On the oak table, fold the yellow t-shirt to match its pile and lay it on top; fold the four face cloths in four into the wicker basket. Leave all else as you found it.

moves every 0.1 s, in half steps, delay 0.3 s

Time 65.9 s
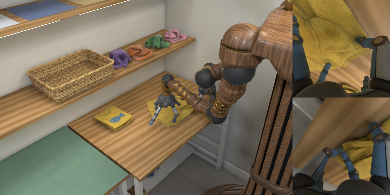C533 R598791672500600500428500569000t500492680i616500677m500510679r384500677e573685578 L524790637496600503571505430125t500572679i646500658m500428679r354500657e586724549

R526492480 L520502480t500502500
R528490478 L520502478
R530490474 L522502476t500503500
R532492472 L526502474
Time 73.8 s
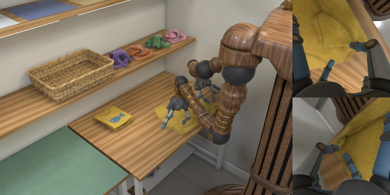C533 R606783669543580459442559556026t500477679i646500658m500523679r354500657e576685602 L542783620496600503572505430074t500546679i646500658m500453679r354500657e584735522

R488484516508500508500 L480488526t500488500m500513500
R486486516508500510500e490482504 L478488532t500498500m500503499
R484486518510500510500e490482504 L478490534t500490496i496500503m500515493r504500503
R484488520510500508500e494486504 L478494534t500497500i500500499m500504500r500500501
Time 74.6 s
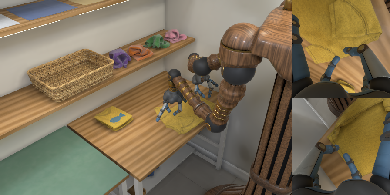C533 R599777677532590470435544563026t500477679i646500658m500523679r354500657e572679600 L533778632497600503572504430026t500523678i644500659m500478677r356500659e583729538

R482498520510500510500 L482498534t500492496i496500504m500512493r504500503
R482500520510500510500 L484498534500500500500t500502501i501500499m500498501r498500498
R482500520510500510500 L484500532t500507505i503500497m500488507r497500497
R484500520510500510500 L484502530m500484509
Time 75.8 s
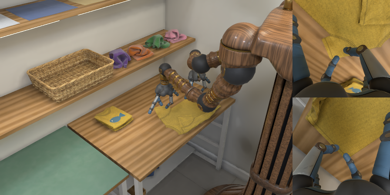C533 R586779693511599489429516569026t500477679i646500658m500523679r354500657e571675601 L522781655498600501572502430026t500523679i646500657m500478679r354500657e575714562

R488506510508500508500 L490508520
R490506510508500506500 L490508516500500500500
R492506510506500506500 L492508516
R492506508504500506500 L492508514
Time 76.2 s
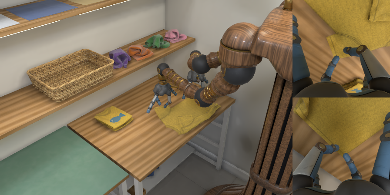C533 R583781696505600494428508569026t500477679i646500658m500523679r354500657e571676601 L519784661498600501572502430026t500523679i646500657m500477679r354500657e572709568

R492504506506500504500 L492506512
R494502504504500504500 L496504506
R498500498502500502500
R502498498
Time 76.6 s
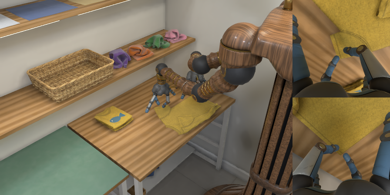C533 R581783699501600498428502570026t500477679i646500658m500523679r354500657e572677601 L517786665498600500572501430026t500523679i646500657m500477679r354500657e568704572

hold
hold
hold
L500498498
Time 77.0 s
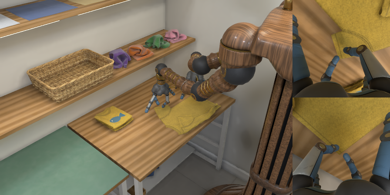C533 R580783700500600500428500570026t500477679i646500658m500523679r354500657e572678601 L517786665498600501572502430026t500523679i646500657m500477679r354500657e567703573

Le480494502
hold
R500502498 L500502496e480496500
R502512498 L502508498500500498500
R504522500e508508516 L500514496
R506528502e510510518 L500516498500500498500
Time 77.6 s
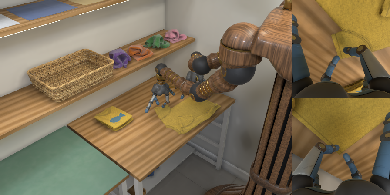C533 R580783700500600500428500570026t500477679i646500658m500523679r354500657e572678601 L516786665498600501572502430026t500523679i646500657m500477679r354500657e566703572

R504528502e512514516 L500518498
R504526500 L500514498
R504518500 L500510498500500500500
hold
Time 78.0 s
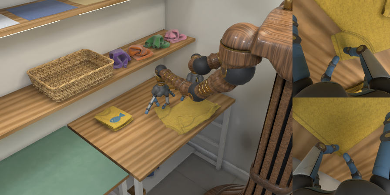C533 R581788700500600500428500570026t500477679i646500658m500523679r354500657e573679603 L517790665499600500572501430026t500523679i646500657m500477679r354500657e563702572

hold
hold
Rt500504501m500496501 Lt500496500m500504500
hold
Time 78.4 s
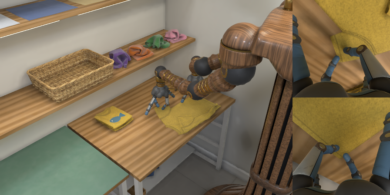C533 R581792700500600500428500570024t500478678i646500658m500522678r354500657e574681604 L516791666499600500572500430025t500522679i646500657m500478678r354500657e562701573

Rt500504500m500496500 Lt500496501
Rt500505500m500495500 Lt500496501m500503501
Rm500495500 Lt500496501m500503501
Rt500504500 Lt500495500m500504500
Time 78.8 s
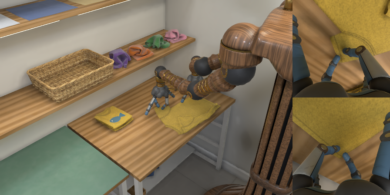C533 R581791700500600500428500570017t500482679i646500658m500519679r354500657e574681604 L516792666500600500572500430017t500518678i646500657m500482678r354500657e562701574

Rt500504500m500495500 Lt500495500m500504500
Rt500504500m500495500 Lt500495500m500504500
Rt500504500 Lt500496500m500504500
Rt500504500m500496500 L502504494t500496500m500504500
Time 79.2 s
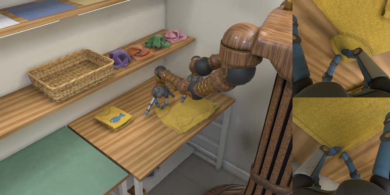C533 R581792701500600500428500570006t500488678i646500658m500514679r354500657e575681604 L516791666500600500572500430007t500512679i646500657m500486678r354500657e562701574

Rt500503500m500501500 Lt500498500m500504500
Rt500510494i498500502m500484491r502500502 Lt500495498m500506497
Rt500522485i492500506m500467477r505500504 Lt500483489i496500504m500524484r504500504
Rt500531476m500455462r508500506 Lt500472480i494500505m500538470r507500506
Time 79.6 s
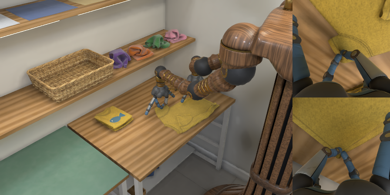C533 R581791701500600500428500570000t500491679i646500658m500511680r354500657e574681604 L516791666499600500572501430000t500508679i646500657m500488679r354500657e562701573

Ri492500506r508500506 Lt500468475i492500506m500544462r508500506
Ri492500506r508500506 Li492500506m500544463r508500506
Ri492500505r508500505 Li492500506r508500506
Ri492500505r508500505 Li492500505r508500505
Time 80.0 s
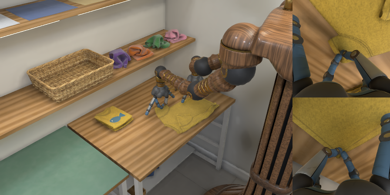C533 R581791701500600500428500570000t500492679i638500663m500510679r360500662e574681604 L516791666499600500572501430000t500508679i641500661m500489679r359500662e562701573

Ri492500505r508500505 Li492500505r508500505
Ri492500505r506500504 Li492500505r508500505
Ri492500505r506500504 Li492500505r508500505
Ri491500504r506500504 Li492500504r509500505
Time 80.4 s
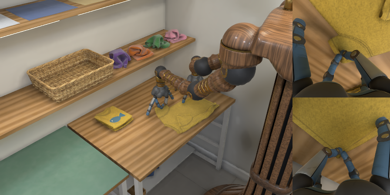C533 R581791701500600500428500570000t500492679i629500669m500510679r370500668e574681604 L516791666499600500572501430000t500508679i631500668m500489679r369500669e562701573

Ri492500504r506500504 Li492500504r509500504
Rr507500504 Li493500504r507500503
Rr507500503 Li495500503
hold
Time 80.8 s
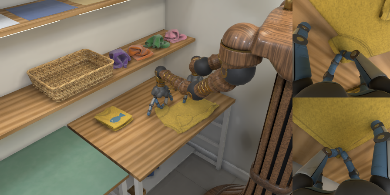C533 R581791701500600500428500570000t500492679i619500675m500510679r377500673e574681604 L516791666499600500572501430000t500508679i622500674m500489679r379500674e562701573

Lr501500501
hold
hold
Re508514504
Re520536494
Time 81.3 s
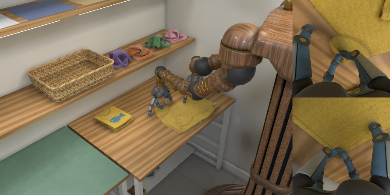C533 R581791701500600500428500570000t500492679i616500677m500510679r385500677e574681604 L516791666499600500572501430000t500508679i616500677m500489679r384500677e562701573

Re530554488
Re536558488
Re540558490
Re542556492
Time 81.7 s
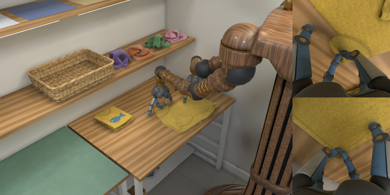C533 R581791701500600500428500570000t500492679i616500677m500510679r385500677e576684603 L516791666499600500572501430000t500508679i616500677m500489679r384500677e562701573

Re542554496
Re544552498
Re546550502
Re548546504
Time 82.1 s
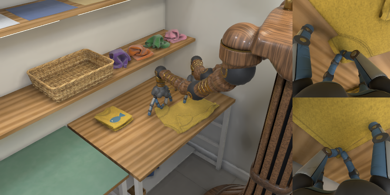C533 R581791701500600500428500570000t500492679i615500677m500510679r385500677e584696599 L516791666499600500572501430000t500508679i616500677m500489679r384500677e562701573

R502504498e548544506
Re548540508
Re548538510
Re546534512
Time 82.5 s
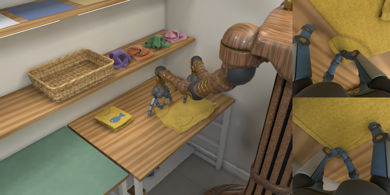C533 R581791701501600500428500570000t500492679i615500677m500510679r385500677e593707597 L516791666499600500572501430000t500508679i616500677m500489679r384500677e562701573

Re546530514
Re546528516
Re544526518
Re542522518
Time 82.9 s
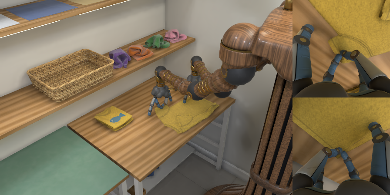C533 R581791701501600500428500570000t500492679i615500677m500510679r385500677e603715598 L516791666499600500572501430000t500508679i616500677m500489679r384500677e562701573

Re540518518
Re538516518
Re538516520
Re536514520
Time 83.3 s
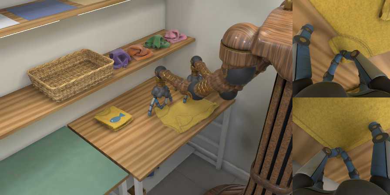C533 R581791701500600500428500570000t500492679i615500677m500510679r385500677e613721601 L516791666499600500572501430000t500508679i616500677m500489679r384500677e562701573

Re532512520
Re532508520
Re530508520
Re528506518
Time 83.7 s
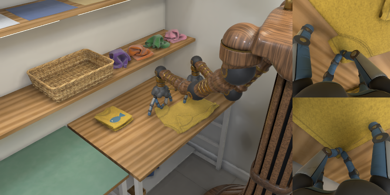C533 R581791701500600500428500570000t500492679i615500677m500510679r385500677e621725604 L516791666499600500572501430000t500508679i616500677m500489679r384500677e562701573

Re526506518
Re526504520
Re522502518
hold
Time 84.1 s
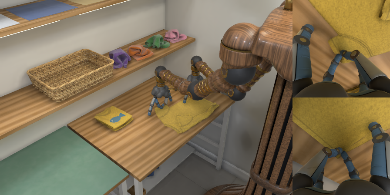C533 R581791701500600500428500570000t500492679i615500677m500510679r385500677e628727607 L516791666499600500572501430000t500508679i616500677m500489679r384500677e562701573

R500504496
hold
hold
hold
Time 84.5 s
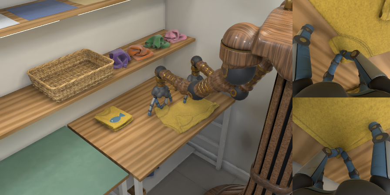C533 R581791701500600500428500570000t500492679i615500677m500510679r385500677e633728610 L516791666499600500572501430000t500508679i616500677m500489679r384500677e562701573

R504500496502500502500 L506500490502500500500
R506496494504500504500 L512492486504500504500
R506492492504500506500 L514486482504500506500
R506490490506500506500 L518480480506500506500
R506488490508500506500 L518476480506500506500
R506486490508500508500 L520474478506500508500
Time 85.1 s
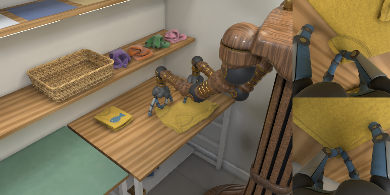C533 R582791700499600502428498570000t500492679i615500677m500510679r385500677e634729608 L517791665498600502572502430000t500508679i616500677m500489679r384500677e565705570

R508486490508500508500 L520474478508500508500
R508486490508500508500 L522474476508500508500
R510486490508500510500 L524472476508500508500
R512488488508500510500 L526470474508500510500
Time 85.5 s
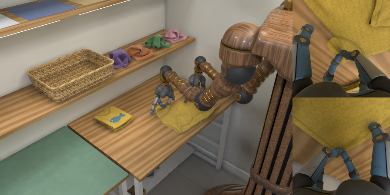C533 R583789699493600507429491569000t500492679i615500677m500510679r385500677e639732604 L521786661493600506572509431000t500508679i616500677m500489679r384500677e572713562

R512488486510500510500 L528470470508500510500
R512486484510500510500 L528470470510500510500
R512488484510500510500 L530472468510500510500
R512490484510500510500 L532476468510500510500
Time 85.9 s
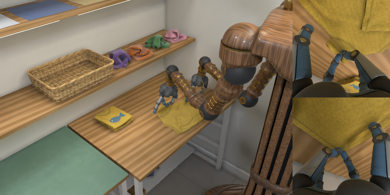C533 R585786697487598513430482569000t500492679i615500677m500510679r385500677e646735599 L526780656486598513570519432000t500508679i616500677m500489679r384500677e577722552

R514492482510500510500 L532480466510500510500
R516494482510498512500 L534486464510500510500
R516498482512498512500 L534492464510500510500
R516500482512500512500 L536498464510500512500
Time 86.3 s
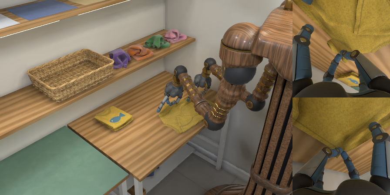C533 R587784695479596520432471567000t500492679i615500677m500510679r385500677e654737592 L533774650479595521569530434000t500508679i616500677m500489679r384500677e582729539

R516500482510500512500 L536506464510500512500
R516502482510500512500 L536514464510500510500
R516506484510500510500 L534518464510500510500
R514508484510500510500 L532520466510500510500
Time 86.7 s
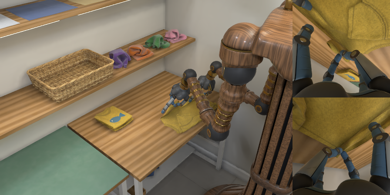C533 R591783691471592528434460563000t500492679i615500677m500510679r385500677e665739585 L540771643471591528566541436000t500507679i616500677m500489679r384500677e584734525

R514508484510500510500t500530477 L530522470510500510500
R512508484510500510500 L528524472508500510500
R512508486510500510500 L526526472508500508500
R510508488510500510500 L524524474508500508500
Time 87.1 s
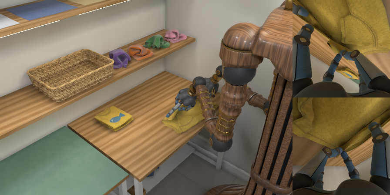C533 R594784688464587535438450560000t500492679i615500677m500510679r385500677e676739578 L547775636464586535562550440000t500507679i616500677m500489679r384500677e584738510

R510508488508500508500 L520522476508500508500
R510510488508500508500 L520522478508502508500
R508508490506500508500 L518522480508500508500
R508506490506500508500 L516520482506500506500
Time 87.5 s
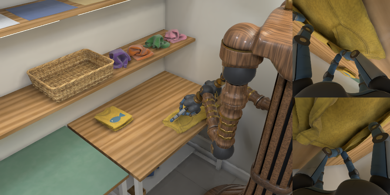C533 R596786686458581541442442556000t500492679i615500677m500510679r385500677e685738572 L553780630458581540558558443000t500507679i616500677m500489679r384500677e583739499

R506506492506500506500 L514516486506500504500
R506506492506500504500 L512514486506500504500
L508506492
hold
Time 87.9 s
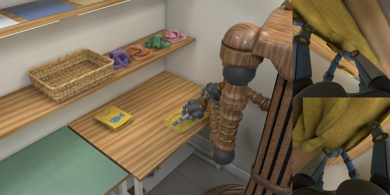C533 R597788684454577545445436553000t500492678i615500677m500510679r385500677e690737568 L557785627453576545555564447000t500507679i616500677m500489679r384500677e582739492

L500500498
R500500498
hold
hold
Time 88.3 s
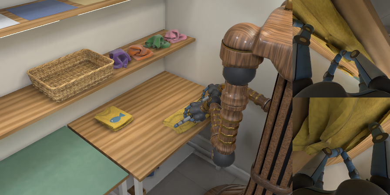C533 R598789683452575547446433552000t500492678i615500677m500510679r385500677e692736566 L558787625452574547554567448000t500507679i616500677m500489679r384500677e582739489

L500498496
Rt500527479i502500499m500459466r497500499 Lt500471478i502500499m500541466r498500499
R502496496t500513489i513500493m500476482r488500494 L502498496t500487489i513500493m500524482r487500493
R502492496t500494498i521500487m500501496r478500488 L502496496t500506498i525500485m500500496r475500485
R502492496t500486501i526500483m500513500r479500487 L504496494t500515500i522500486m500488500r478500486
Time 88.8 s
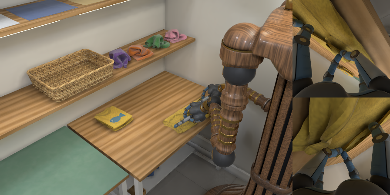C533 R598789683452575546446433552000t500492678i615500677m500510679r385500677e692736566 L558787625452575546554567448000t500507679i616500677m500489679r384500677e582739489

R504492496t500485502i519500486m500515502r484500489 L504496494t500516501i516500488m500485501r484500489
R504492494i512500491m500513503r488500491 L504498494i509500492m500487503r491500492
Rt500497500i505500496m500505501 L502498496t500503501m500495502r494500495
hold
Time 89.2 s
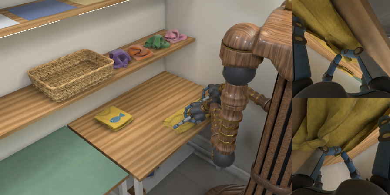C533 R599788683452575546446433552012t500483678i639500663m500515677r363500665e693736566 L559786625452575546554567448012t500517678i639500664m500485677r362500664e582739488

Rt500501500 Lt500498500m500501500
Rr498500498
hold
hold
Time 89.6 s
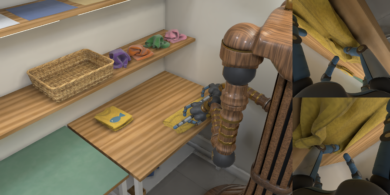C533 R599788683452575546446433552027t500477679i646500657m500523679r356500659e693736565 L559786624452575546554567448027t500523679i646500657m500476679r354500657e582739488

R500496498
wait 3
R506492492500496498500 L508494490496504500500
R512486486498492492500 L516490484490508498500
R516480482496490488500 L518486480488510494500
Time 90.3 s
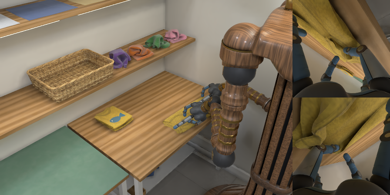C533 R599787683452575546446433552027t500477679i646500657m500523679r356500659e693736565 L559786624452575546554567448026t500523679i646500657m500477679r354500657e582739488

R516476482496488488500 L518484480486512494500
R514472484496486486500 L516476480486514494500
R512466488496486484500 L514468480484514492500
R508458494496486482500 L506460480482514492500
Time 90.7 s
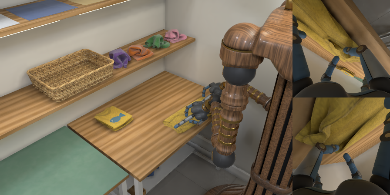C533 R601785680454578543441437550027t500477679i646500657m500523679r356500659e694736565 L562785621456578544552562442026t500523679i646500657m500477679r354500657e581739487

R502454498496484482500 L500454484480516492500
R496452502494484482500 L494452490478516492500
R492452506494484480500 L488452494478516490500
R488452510494482480500 L482452498480516490500
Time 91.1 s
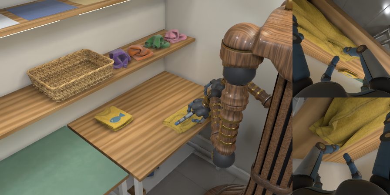C533 R604778678459584536429446545027t500477679i646500657m500523679r356500659e692736568 L565778617465585539548552429026t500523679i646500657m500477679r354500657e581739488

R486456512494484480500 L478454502480516492500
R484460514494486482500 L474460504480516492500
R482462514496486482500 L476464506482514492500
R484466512496486484500 L476470506484512494500
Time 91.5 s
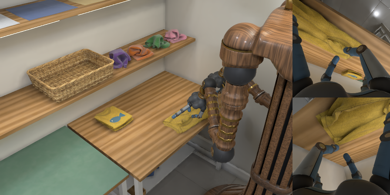C533 R603768679467590528417458536027t500477679i646500657m500523679r356500659e680739577 L563768616475592529540537416026t500523679i646500657m500477679r354500657e583739497

R484470512496488486500 L478472508484512494500
R486474512498490488500 L480476506486510496500
R488480508498492490500 L484482504490508496500e506490544
R494488502498496494500 L490488500494504498500
